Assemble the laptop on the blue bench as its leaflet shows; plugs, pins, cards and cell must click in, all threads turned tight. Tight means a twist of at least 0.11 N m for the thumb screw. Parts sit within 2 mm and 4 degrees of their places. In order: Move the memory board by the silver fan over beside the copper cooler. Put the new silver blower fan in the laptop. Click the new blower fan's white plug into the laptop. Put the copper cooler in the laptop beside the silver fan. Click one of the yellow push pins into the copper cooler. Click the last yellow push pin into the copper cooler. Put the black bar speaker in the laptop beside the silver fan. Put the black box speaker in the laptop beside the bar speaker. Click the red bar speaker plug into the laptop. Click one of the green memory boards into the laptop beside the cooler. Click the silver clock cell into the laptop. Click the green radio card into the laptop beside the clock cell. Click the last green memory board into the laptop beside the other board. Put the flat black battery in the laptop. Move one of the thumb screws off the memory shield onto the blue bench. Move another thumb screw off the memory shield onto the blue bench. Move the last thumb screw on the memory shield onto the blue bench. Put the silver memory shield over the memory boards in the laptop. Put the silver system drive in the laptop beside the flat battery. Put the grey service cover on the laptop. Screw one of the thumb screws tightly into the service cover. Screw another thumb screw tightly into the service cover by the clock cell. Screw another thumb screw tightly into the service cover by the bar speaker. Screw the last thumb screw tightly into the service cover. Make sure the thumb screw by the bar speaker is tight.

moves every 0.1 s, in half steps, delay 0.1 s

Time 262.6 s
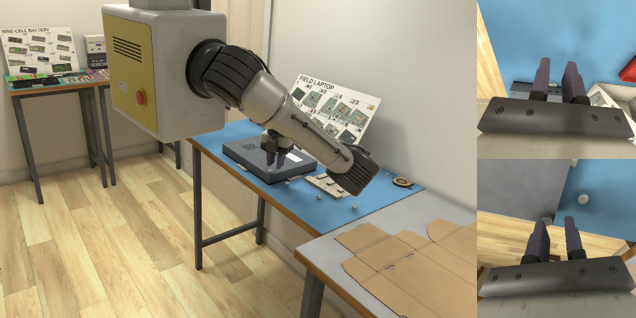C526 R538637524500600500586500448024e575602452 L491627635500600500583500555020e417545630

R605500437500496500500
R607500436500496500500
R607502436500496500500
R606502434500496500500
R606500434500496500500
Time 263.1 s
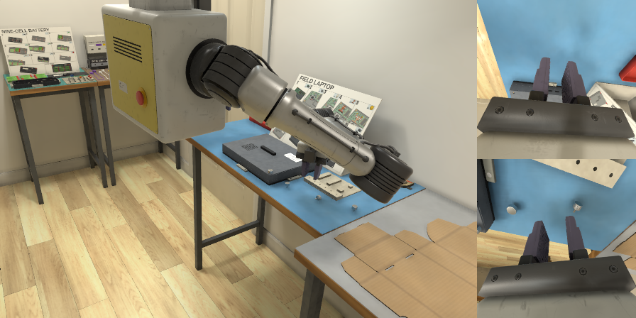C526 R566637508500600500588500452027e581590427 L491627635500600500583500555020e417545630

R607502436500496500500e502452435
R596508442500496500500
R581518452499496498500
R550534467
R522542486
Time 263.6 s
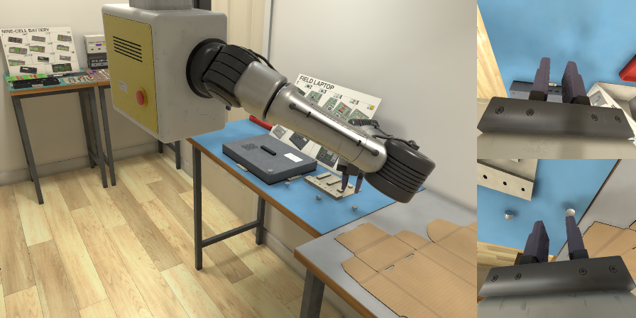C526 R592639492500600500589500455027e581580412 L491627635500600500583500555020e417545630

R507530495
hold
hold
hold
R494512496
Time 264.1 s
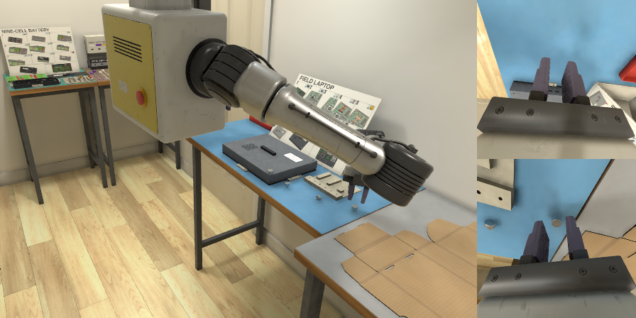C526 R595645490500600500590500455027e580582411 L491627635500600500583500555020e417545630

R493524492
R495530491
R499526496
R500520500
R501514502
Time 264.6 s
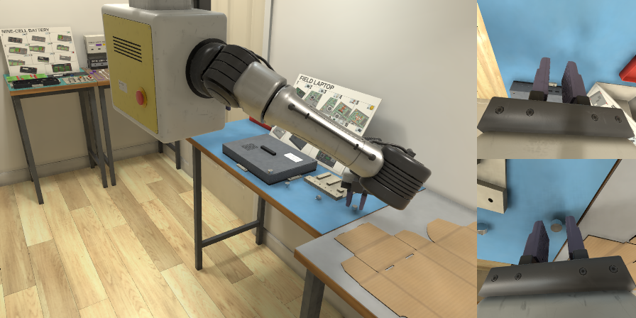C526 R594651488500600500589500455027e579584411 L491627635500600500583500555020e417545630

hold
R498502501
R500500500500500500473
hold
R500500500
